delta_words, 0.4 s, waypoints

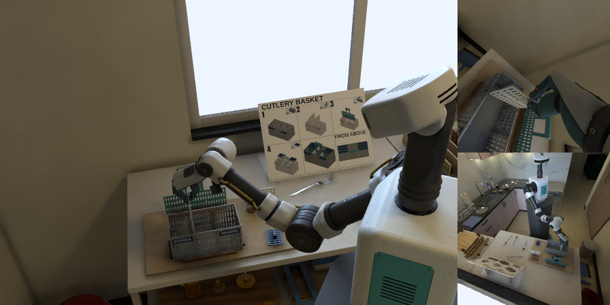R -192 927 1129, -8 95 31, -100 -6 -7, 0, tips 14 37 124, 23 49 125, 6 52 125, -10 43 56, -22 41 51. Base. Camera 1129, -4 56 83, 100 7 0

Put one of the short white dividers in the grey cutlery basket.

R down 10 away 1 tipaway 0t503519493i499496498m500495497r500499500l500500500 B500500500
